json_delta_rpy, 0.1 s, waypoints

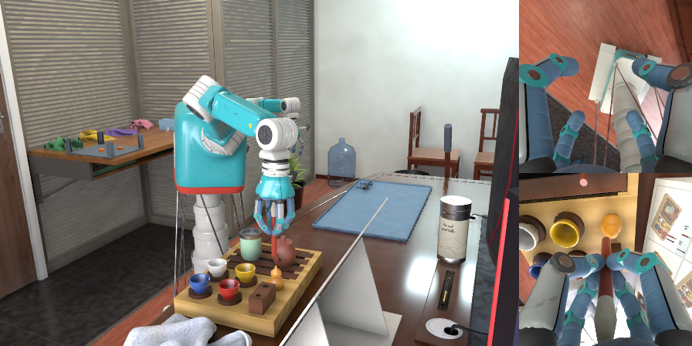R 88 -808 177, -7 -5 -100, 9 -100 4, 7, tips 0 -10 122, 11 0 121, 0 10 121, -10 0 122. L 402 223 108, 0 1 -100, 86 -51 0, 68, tips 0 41 123, 41 0 123, 0 -41 123, -41 0 123. Base. Camera -110 -1718 564, 18 95 -26, 98 -19 -3

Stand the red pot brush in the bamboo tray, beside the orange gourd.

{"right": {"position": {"x": -35.3, "y": -55.1, "z": -18.5}, "rotation": {"roll": -0.1, "pitch": -0.8, "yaw": -14.6}, "grip": 0.00, "thumb": {"thumb_x": 0.0, "thumb_y": 6.0, "thumb_z": -3.8}, "index": {"index_x": -9.0, "index_y": -2.0, "index_z": -5.0}, "middle": {"middle_x": 0.0, "middle_y": -9.8, "middle_z": -5.7}, "ring": {"ring_x": 8.0, "ring_y": -2.0, "ring_z": -4.0}}, "left": {"position": {"x": 0.6, "y": -1.1, "z": -0.4}, "thumb": {"thumb_x": 0.0, "thumb_y": 0.2, "thumb_z": 0.0}, "index": {"index_x": 0.3, "index_y": 0.0, "index_z": 0.0}, "middle": {"middle_x": 0.0, "middle_y": -0.3, "middle_z": 0.0}, "ring": {"ring_x": 0.2, "ring_y": 0.0, "ring_z": 0.0}}}
